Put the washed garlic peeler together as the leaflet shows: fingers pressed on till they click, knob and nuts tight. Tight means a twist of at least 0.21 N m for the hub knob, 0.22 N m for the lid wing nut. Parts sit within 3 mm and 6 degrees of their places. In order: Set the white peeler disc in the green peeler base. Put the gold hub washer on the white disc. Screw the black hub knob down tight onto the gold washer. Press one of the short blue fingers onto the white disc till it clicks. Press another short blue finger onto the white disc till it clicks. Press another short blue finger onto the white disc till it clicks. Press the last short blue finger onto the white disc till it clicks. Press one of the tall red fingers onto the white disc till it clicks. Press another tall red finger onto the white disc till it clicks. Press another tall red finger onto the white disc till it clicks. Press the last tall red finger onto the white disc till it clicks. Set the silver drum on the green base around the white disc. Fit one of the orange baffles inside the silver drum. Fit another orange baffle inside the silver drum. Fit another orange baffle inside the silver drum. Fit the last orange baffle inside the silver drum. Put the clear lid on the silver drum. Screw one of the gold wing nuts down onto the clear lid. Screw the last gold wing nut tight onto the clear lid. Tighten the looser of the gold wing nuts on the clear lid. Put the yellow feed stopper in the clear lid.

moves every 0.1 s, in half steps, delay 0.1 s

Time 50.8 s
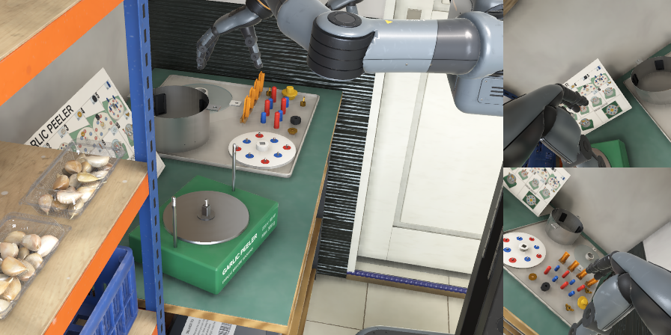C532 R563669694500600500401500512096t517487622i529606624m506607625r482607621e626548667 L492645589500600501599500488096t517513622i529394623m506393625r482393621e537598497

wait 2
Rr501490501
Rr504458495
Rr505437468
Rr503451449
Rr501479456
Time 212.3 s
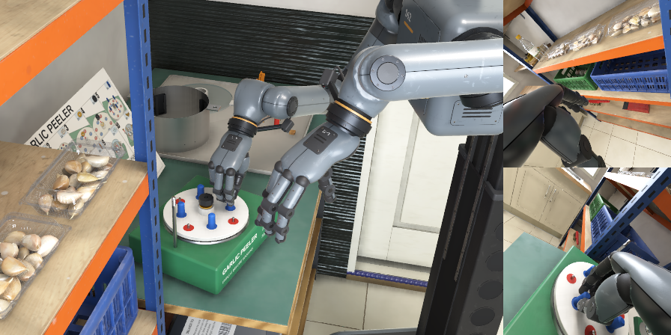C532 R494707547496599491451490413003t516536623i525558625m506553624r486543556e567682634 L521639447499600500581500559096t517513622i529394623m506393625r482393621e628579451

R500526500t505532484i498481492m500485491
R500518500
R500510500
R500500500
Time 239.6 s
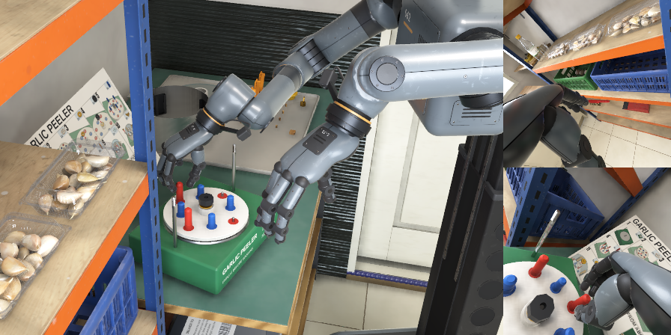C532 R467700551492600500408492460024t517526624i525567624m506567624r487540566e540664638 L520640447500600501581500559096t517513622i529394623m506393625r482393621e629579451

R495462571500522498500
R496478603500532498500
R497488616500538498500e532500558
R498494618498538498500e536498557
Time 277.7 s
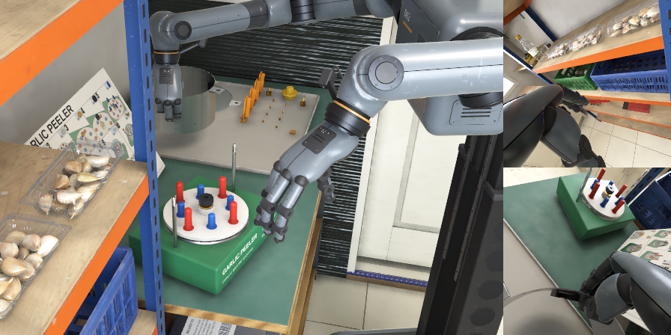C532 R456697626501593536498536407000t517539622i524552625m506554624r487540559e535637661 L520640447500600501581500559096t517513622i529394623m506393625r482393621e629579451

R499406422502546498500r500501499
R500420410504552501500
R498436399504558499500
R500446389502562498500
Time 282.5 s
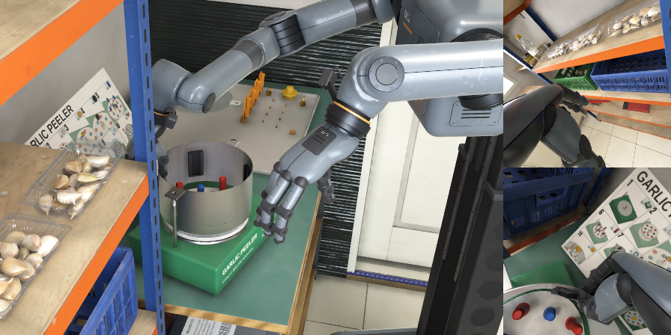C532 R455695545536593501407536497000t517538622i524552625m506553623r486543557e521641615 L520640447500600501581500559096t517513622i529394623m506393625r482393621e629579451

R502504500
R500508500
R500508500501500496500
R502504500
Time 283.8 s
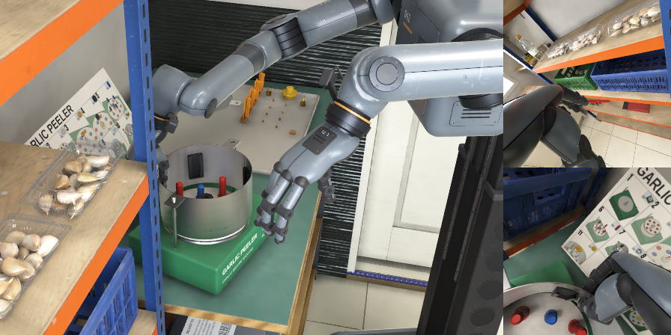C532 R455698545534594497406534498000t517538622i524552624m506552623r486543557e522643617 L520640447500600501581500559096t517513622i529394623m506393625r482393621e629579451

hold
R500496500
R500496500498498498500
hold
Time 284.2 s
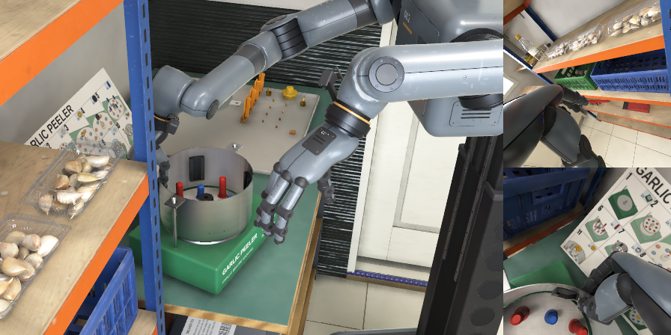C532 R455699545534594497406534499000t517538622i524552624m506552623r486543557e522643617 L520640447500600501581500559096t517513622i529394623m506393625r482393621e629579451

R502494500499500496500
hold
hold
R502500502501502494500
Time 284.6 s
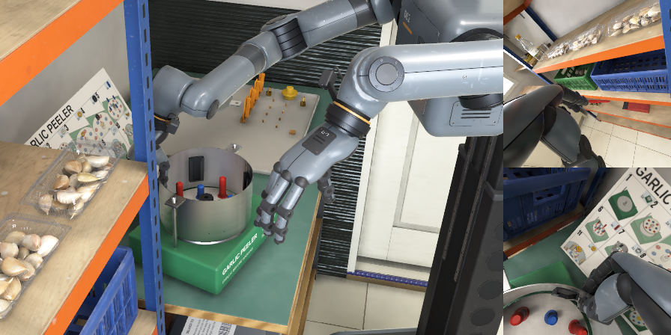C532 R455699545533594497406533499000t517538622i524552624m506552623r486543557e522643617 L520640447500600501581500559096t517513622i529394623m506393625r482393621e629579451

R500504502502502492500
R500506500
R502506500499500494500
R502504502
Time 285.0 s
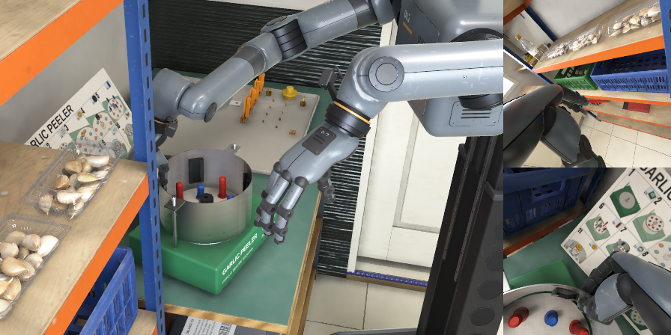C532 R455701545535594497406535500000t517538622i524552624m506553623r486543557e522643616 L520640447500600501581500559096t517513622i529394623m506393625r482393621e629579451

R502500502
hold
hold
hold
R502500500502500500500t502515495i499489496m500494497
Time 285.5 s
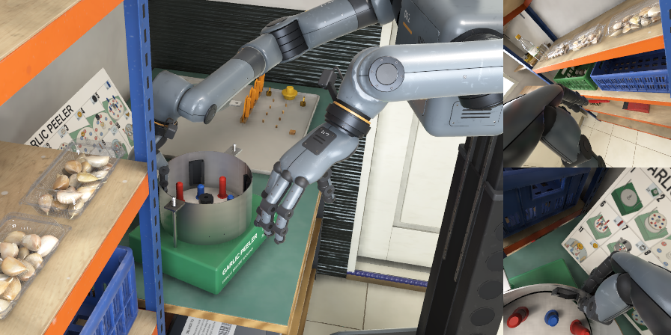C532 R455701545535594497406535500000t517538622i524552624m506552623r486543557e522644616 L520640447500600501581500559096t517513622i529394623m506393625r482393621e629579451

Rt500499500i500499500m500499500
Ri500501500m500501500
R502498500t500499500i500501500m500502500
Rt500499500i500502500m500503500
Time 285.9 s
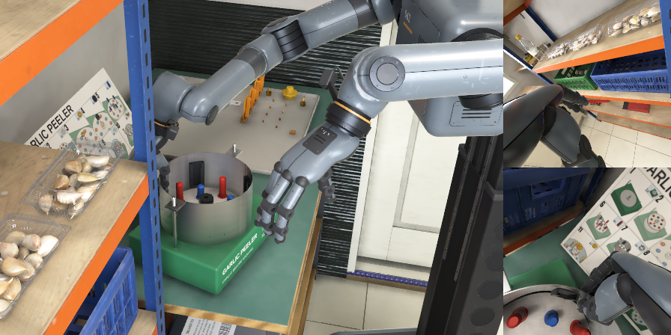C532 R455702545534594498406534500001t517536623i524553625m506553624r486543557e522644616 L520640447500600501581500559096t517513622i529394623m506393625r482393621e629579451

Rt500498500i500502500m500503500
Rt500491500i501513500m500510500r500499504
Rt500490501i501513500m500511501r500498506
Rt500494501i501509500r500498507
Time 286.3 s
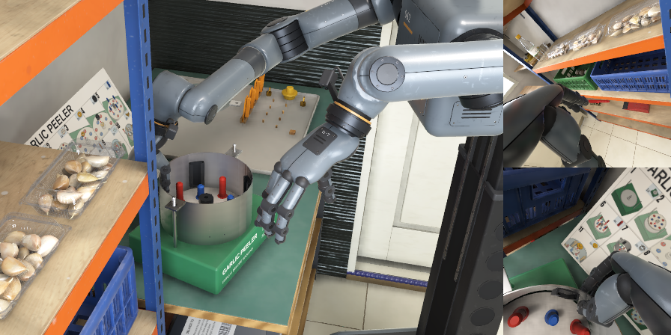C532 R456701545535594498406535500015t517530623i525562625m506561624r487542559e522644615 L520640447500600501581500559096t517513622i529394623m506393625r482393621e629579451

Rr500499505
Rr500500504
Rm500501500r500500502
hold
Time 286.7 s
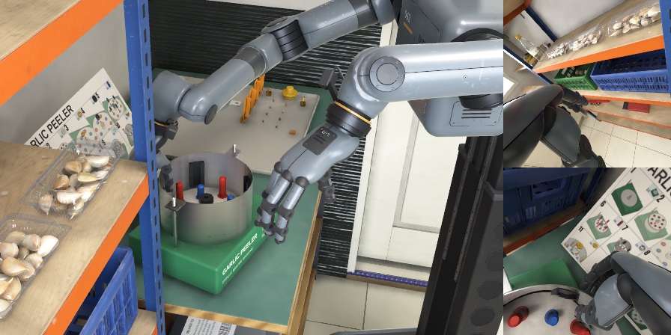C532 R456701545535594498406535500024t517526624i525567625m506567625r487541566e522644615 L520640447500600501581500559096t517513622i529394623m506393625r482393621e629579451

hold
R500486500
R500462502
R500440502
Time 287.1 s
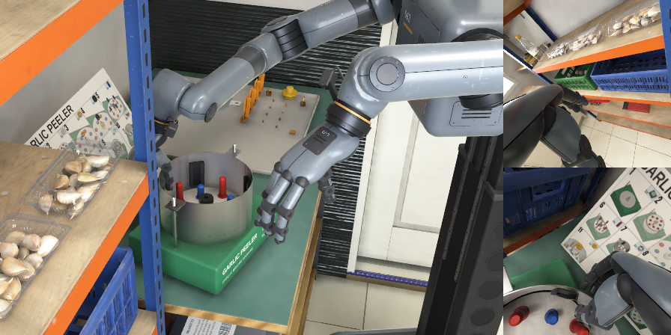C532 R456699545535594498406535500024t517526624i525567625m506567625r487540566e522643616 L520640447500600501581500559096t517513622i529394623m506393625r482393621e629579451

R500428500e488468510
R502430500
R500440500
R500460500
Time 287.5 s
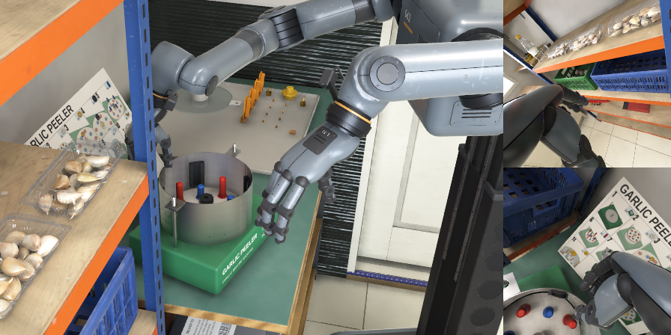C532 R456685545535594497406535500024t517526624i525567625m506567625r487540566e520638618 L520640447500600501581500559096t517513622i529394623m506393625r482393621e629579451

R500482500
hold
hold
hold
hold
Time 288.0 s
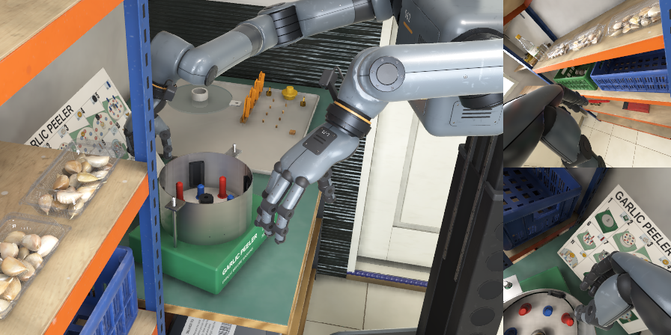C532 R456681545535594498406535500024t517526624i525567625m506567625r487540566e519636618 L520640447500600501581500559096t517513622i529394623m506393625r482393621e629579451

R498500500
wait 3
R500500498
Re509522488
Re515536481
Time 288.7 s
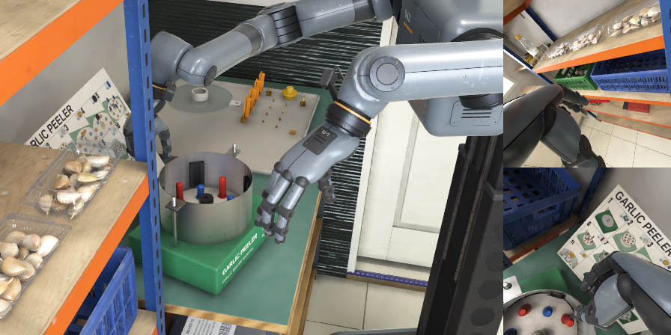C532 R455681545535594498406535500024t517526624i525567625m506567625r487540566e519636617 L520640447500600501581500559096t517513622i529394623m506393625r482393621e629579451

Re515532481
R500500502
hold
hold
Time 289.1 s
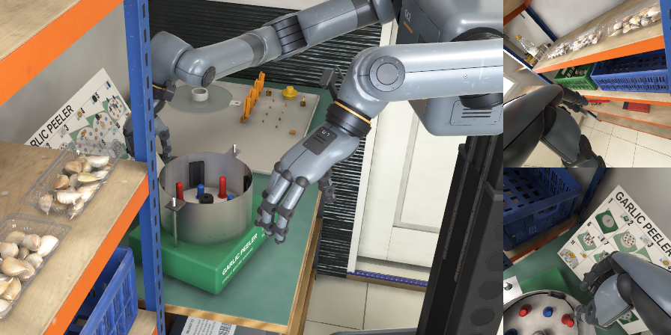C532 R455681545535594498406535500024t517526624i525567625m506567625r487540566e521642614 L520640447500600501581500559096t517513622i529394623m506393625r482393621e629579451

hold
hold
R507498526500502502500
R514498558499504504500
R520500593501504506500
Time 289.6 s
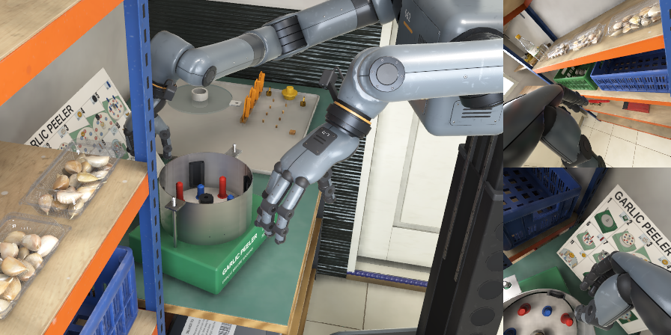C532 R456681547535594497406535500024t517526624i525567625m506567625r487540566e522643616 L520640447500600501581500559096t517513622i529394623m506393625r482393621e629579451

R528500615500504508500
R532502624500506508500 L499498504
R532504622502506509500
R533506620502506509500 L502500498
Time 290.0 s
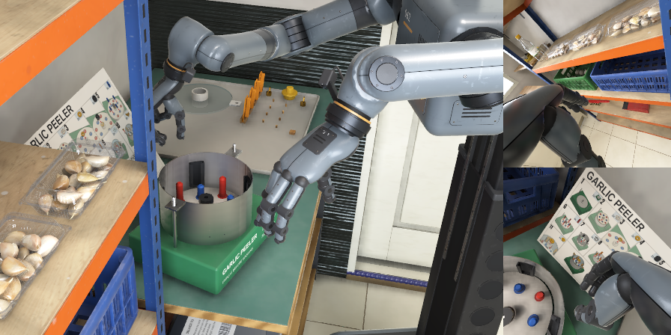C532 R461681570528596496404528504024t517526624i525567625m506567625r487540566e529650638 L520640447500600501581500559096t517513622i529394623m506393625r482393621e628579451

R535508618502506509500
R537510621502506509500
R537512621503506507500
R539516619501506506500e586486585
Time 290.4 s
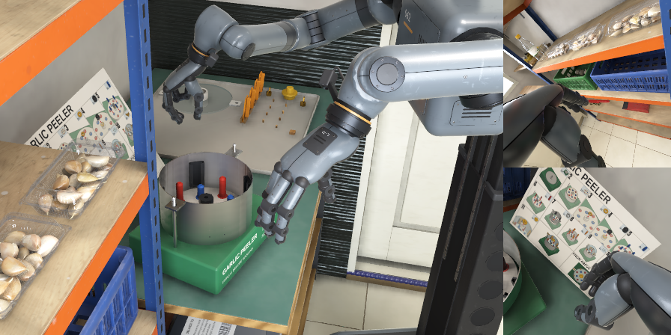C532 R469683600519598496402520510024t517526624i525567625m506567625r487540566e549653665 L520640447500600501581500559096t517513622i529394623m506393625r482393621e629579451

R542518616500506508500e595478580
R542520616502506509500
R544520616505506507500
R546522615503506507500
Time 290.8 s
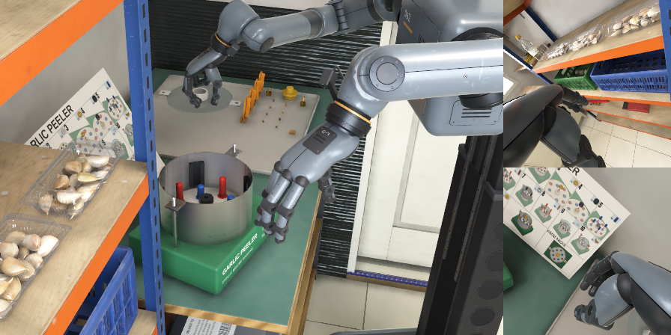C532 R478687626513599497402513514024t517526624i525567625m506567625r487540566e571648681 L520640447500600501581500559096t517513622i529394623m506393625r482393621e629579451

R547524613502506509500
R547528611502506509500
R549530611503506507500
R551530612505506507500
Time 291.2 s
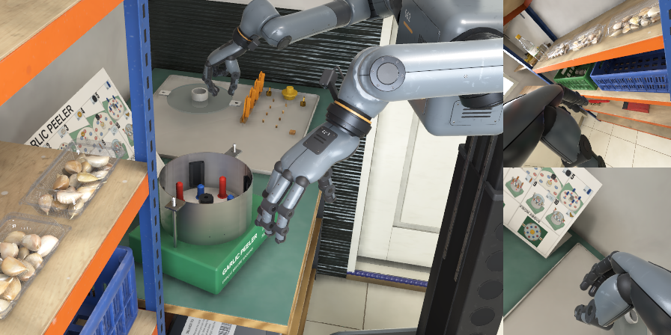C532 R488692651506600497402506518024t517526624i525567625m506567625r487540566e595641687 L520640447500600501581500559096t517513622i529394623m506393625r482393621e629579451

R551532610504506509500
R551532610502506509500
R549532603503506507500
R533534571503504505500
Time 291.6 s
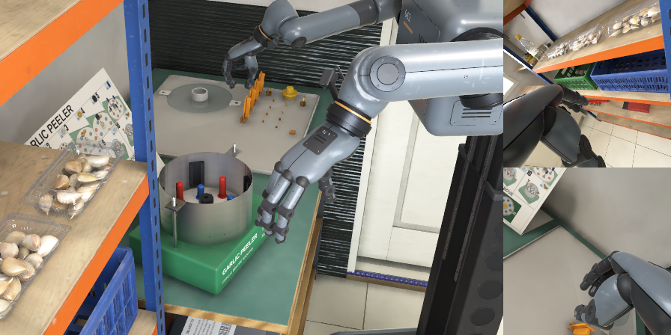C532 R499699675499600499403499522024t517526624i525567625m506567625r487540566e614639685 L521640447500600501581500559096t517513622i529394623m506393625r482393621e629579451

R518534537
R507524516502502500500
R501512504
hold
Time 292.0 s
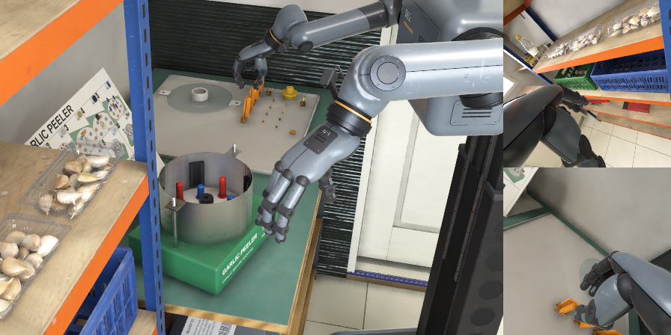C532 R503705683498600500403498524024t517526624i525567625m506567625r487540566e617641683 L520640447500600501581500559096t517513622i529394623m506393625r482393621e629579451

L500500500
hold
hold
R497524497
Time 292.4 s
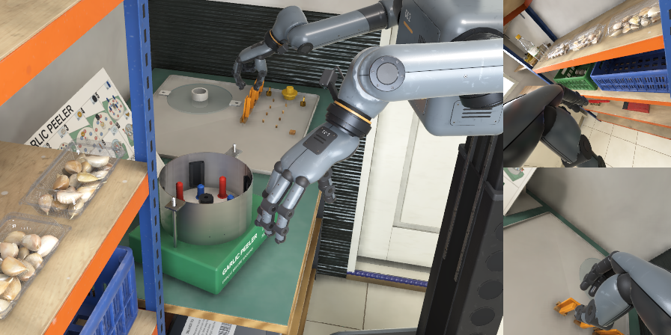C532 R503705683498600501403498524024t517526624i525567625m506567625r487540566e616641683 L520640447500600501581500559096t517513622i529394623m506393625r482393621e629579451

R497546497
R498550500
R498542500
R500524498
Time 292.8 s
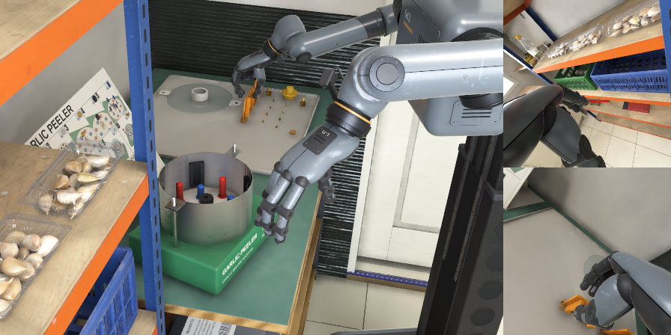C532 R502713683498600500403498524024t517526624i525567625m506567625r487540566e615645682 L520640447500600501581500559096t517513622i529394623m506393625r482393621e629579451

hold
hold
R500500500
Rt500503500i500495500m500497500
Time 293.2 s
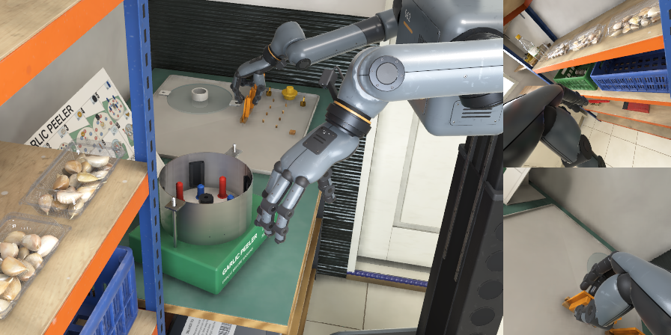C532 R502716682498600501403498524024t517526624i525567625m506567625r487540566e615647681 L520640447500600501581500559096t517513622i529394623m506393625r482393621e629579451

Rt500505500i499493500m500495500
Rt500505500i499493499m500495500
Rt500505500i499493499m500495500
Rt500505500i500497500m500495500
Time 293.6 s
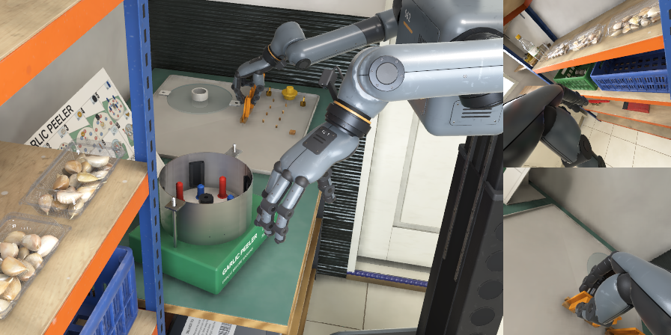C532 R502716682498600500403498524013t517531624i525561625m506562625r487540566e615647681 L520640447500600501581500559096t517513622i529394623m506393625r482393621e629579451

Rt500499500i500499500m500495500
Rt501507497i500495498m500497498
Rt502521492i499488495m500492495r500500498
Rt504533485i499483493m500486492r500500497
Rt505535484i498482492m500485492r500500497
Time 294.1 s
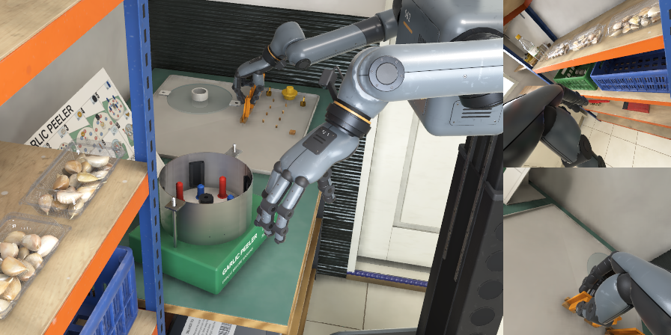C532 R502716682498600501403498524010t516533623i525559625m506559624r487541565e615647681 L520640447500600501581500559096t517513622i529394623m506393625r482393621e629579451

R500494500r500500497
R497472495500502498500r500500497
R488450487498506498500t505533484i498481492r500500497e491480512
R462446457498516500500r500500497e466506507
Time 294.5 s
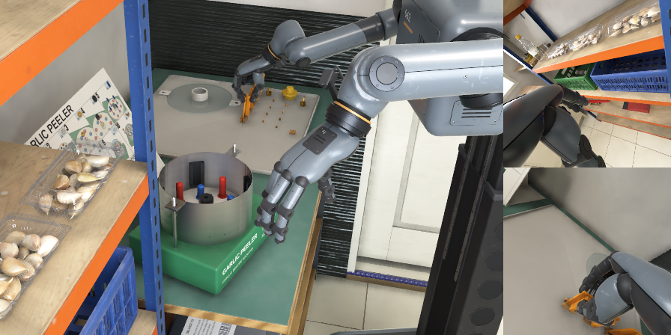C532 R502713682498600501403498525009t516534623i525559625m506560624r487541562e615647681 L520640447500600501581500559096t517513622i529394623m506393625r482393621e629579451

R436452427500526500500
R421458413500532498500m500484492r500501498
R418460410500534498500
R419460410498534498500
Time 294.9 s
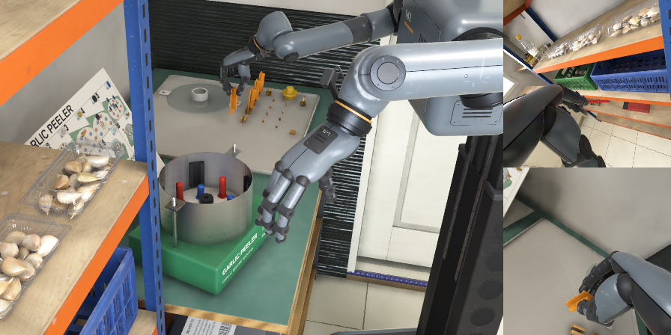C532 R488702666499600500410499545009t516534623i525559625m506560624r487541558e595656680 L520640447500600500581500559096t517513622i529394623m506393625r482393621e629579451

R421460411498534498500r500501499
R426460408500534498500
R431458403500532500500
R437458398498532500500
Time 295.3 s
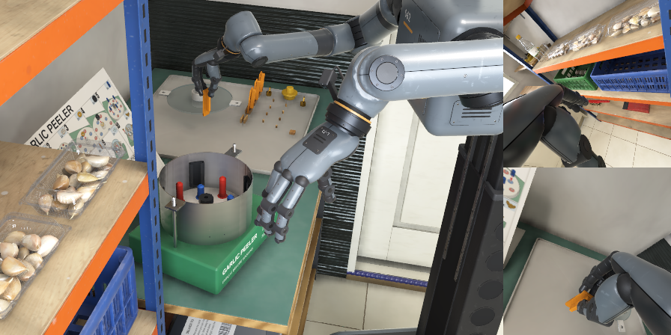C532 R473694649500600500423500564009t516534623i525559625m506560624r487542557e573662671 L520640447500600500581500559096t517513622i529394623m506393625r482393621e629579451

R441458397498530498500e385502417
R448458392498530498500e393492411
R458458394498528500500
R475466410500522500500e434480430
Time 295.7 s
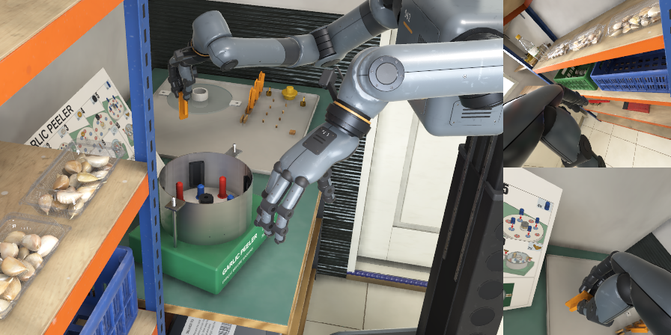C532 R460685626501600498441502581009t516534623i525559625m506560624r487542557e548663653 L520640447500600500581500559096t517513622i529394623m506393625r482393621e629579451

R490474426500514500500e439436490
R497480438498512500500e437400527
R500480443496514499500e438392519 L501498504
R509474420496518499500e437386490
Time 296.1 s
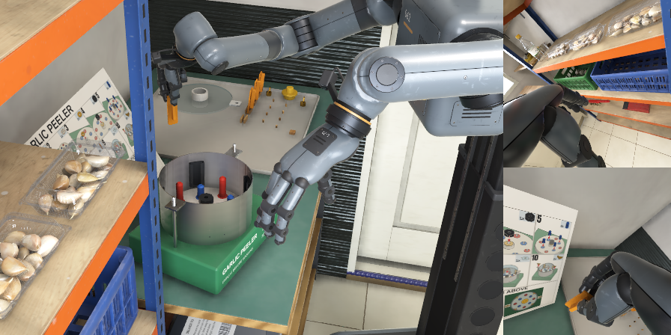C532 R456679607501600498453502588009t516534623i525559625m506560624r486542557e533651647 L520640447500600501581500559096t517513622i529394623m506393625r482393621e629579451

R521468394497520497500e437380461 L500500498
R535468387497516497500e447392445
R549472388497514497500e462410440
R558474394497512497500e472426434
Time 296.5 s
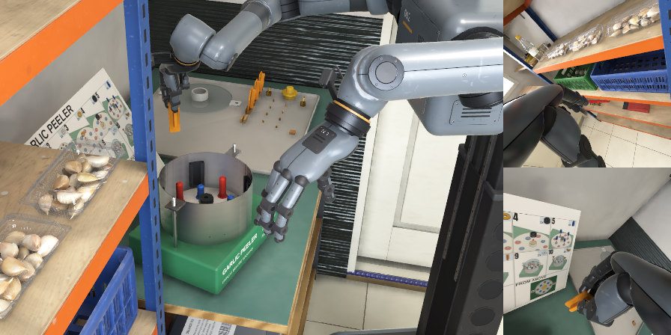C532 R460673587501600497465503594009t516534623i525559625m506560624r486542557e520626640 L520640447500600500581500559096t517513622i529394623m506393625r482393621e629579451

R558478406497508497500t506532485r500501499e480438434
R547490428497504497500e488456450 Le500504498
R533502452e493472466
R518508475e497482485
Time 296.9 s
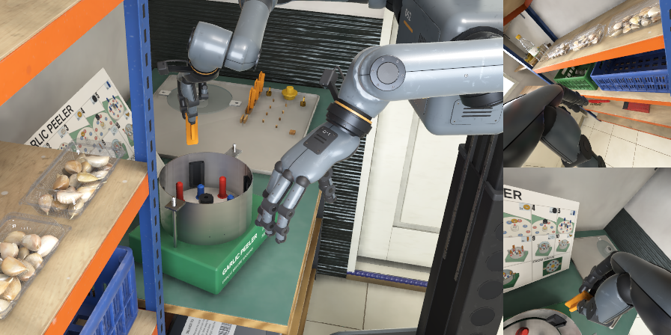C532 R473669565501600495472505596009t517534623i525559625m506560624r486543556e515612625 L521640447500600501581500559096t517513622i529394623m506393625r482393621e629579451

R506506493e500484492
hold
hold
hold
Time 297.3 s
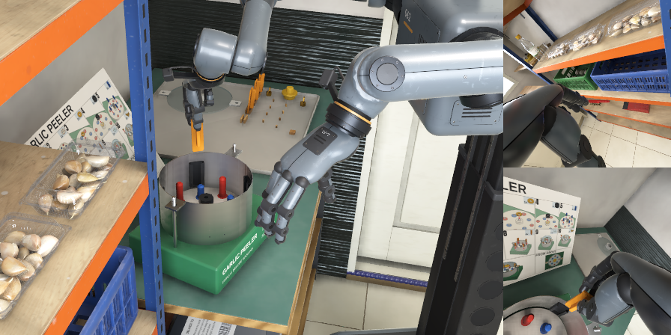C532 R474670563502600495472505596009t517534623i525559625m506560624r486543556e515609624 L520640447500600501581500559096t517513622i529394623m506393625r482393621e629579451

hold
hold
Re501472496
Re503442488
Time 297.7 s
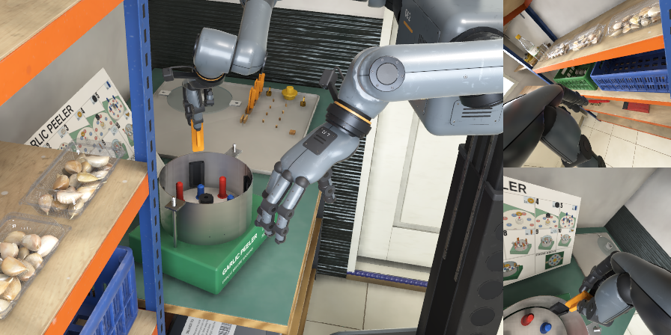C532 R474670563502600495472506596009t517534623i525559625m506560624r486543556e515610624 L520640447500600501581500559096t517513622i529394623m506393625r482393621e629579451

Re506430483
Re509432479
Re511438478
Re511446476
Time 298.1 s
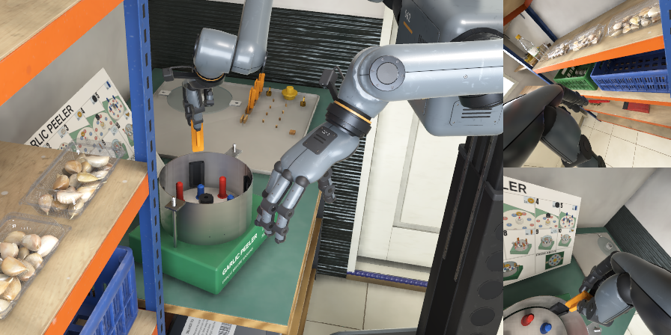C532 R474670563502600494472506596009t517534623i525559625m506560624r486543556e517593620 L520640447500600501581500559096t517513622i529394623m506393625r482393621e629579451

hold
hold
hold
R500500502
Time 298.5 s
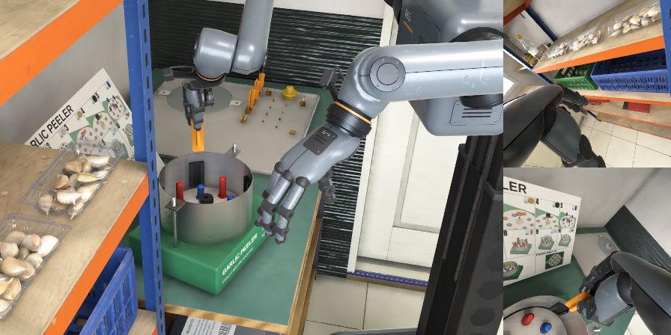C532 R474670563502600494472506596009t517534623i525559625m506560624r486543556e518589618 L520640447500600501581500559096t517513622i529394623m506393625r482393621e629579451

hold
R500502498502500500500
R501506494508498502500
R499514494509498504500
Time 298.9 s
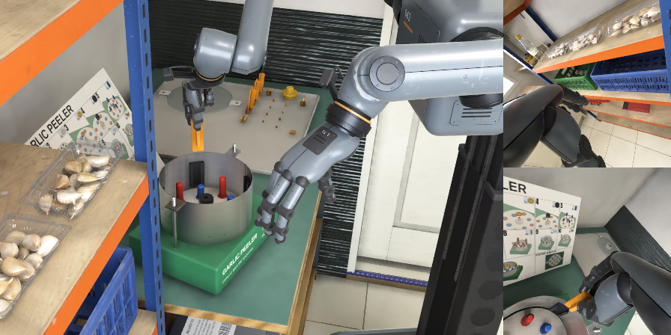C532 R474670563502600495472505596009t517534623i525559625m506560624r486543556e518589618 L520640447500600501581500559096t517513622i529394623m506393625r482393621e629579451

R499526496505498503500
R500534500e497512487
R499528504
R500520502
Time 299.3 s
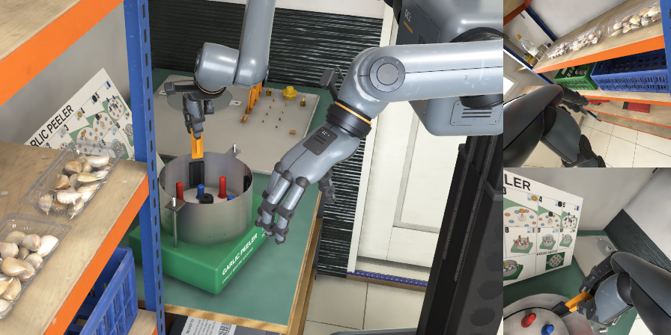C532 R474676563500600500470500595009t517534623i525559625m506560624r486543556e517592614 L520640447500600501581500559096t517513622i529394623m506393625r482393621e629579451

R500516502
R500514502 L500500500
R500508500
hold
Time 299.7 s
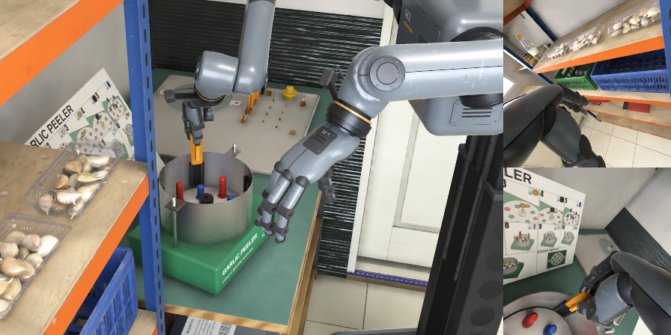C532 R474679563500600499470501595009t517534623i525559625m506560624r486543556e517594613 L520640447500600501581500559096t517513622i529394623m506393625r482393621e629579451

hold
R502516500
R502532500
R500538500
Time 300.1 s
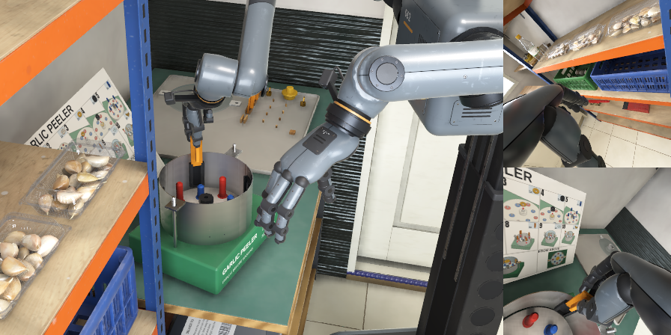C532 R474681563500600499470501595009t517534623i525559625m506560624r486543556e516595613 L520640447500600501581500559096t517513622i529394623m506393625r482393621e629579451

R500532500
R500518502
R500506500
hold
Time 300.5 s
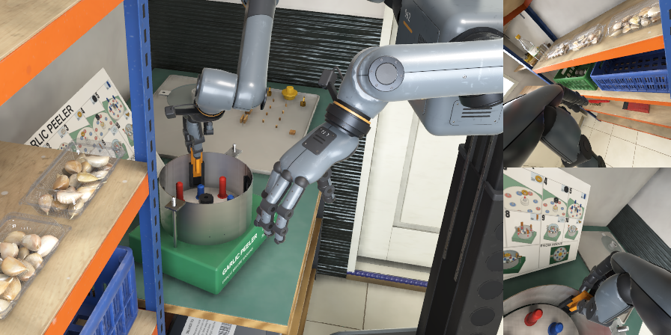C532 R474687563500600499470500595009t517534623i525559625m506560624r486543556e516598612 L520640447500600501581500559096t517513622i529394623m506393625r482393621e629579451

hold
Rt504525490i499485494m500488494
Rt501509497i500495498m500496498
R500500500t500499500i500501500m500501500
